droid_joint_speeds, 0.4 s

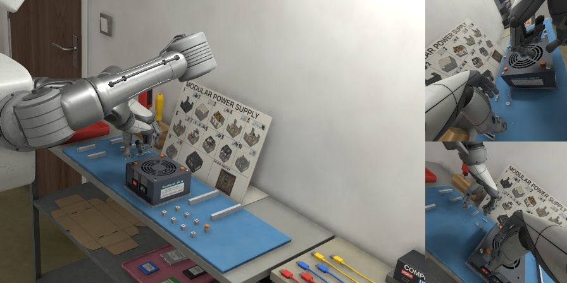R joints 104 29 -102 111 -129 66 -67, 534 47 135, 6 4 -100, 99 12 6, 9, tips 17 33 122, 18 69 124, 7 47 80, -11 43 71. L joints 42 49 -43 113 60 -65 8, 634 165 107, 0 0 -100, -63 78 0, 62, tips 12 -12 134, 25 -90 135, 6 -90 135, -11 -90 131. Torso joints 781. Base. Camera -435 -1270 922, 64 65 -41, 74 -67 9

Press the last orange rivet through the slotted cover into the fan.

[-0.01, 0.21, -0.12, 0.15, -0.08, -0.08, 0.03, 0.89, 0.001, -0.005, 0.000, 0.000, 0.004, 0.000, 0.000, 0.000, 0.000, 0.000, 0.000, 0.000, 0.01, 0.00, 0.00, 0.01, 0.00, -0.01, 0.01, 0.41, 0.000, 0.000, 0.000, 0.000, 0.000, 0.000, 0.000, 0.000, 0.000, 0.000, 0.000, 0.000, -0.002, 0.000, 0.000, 0.000]
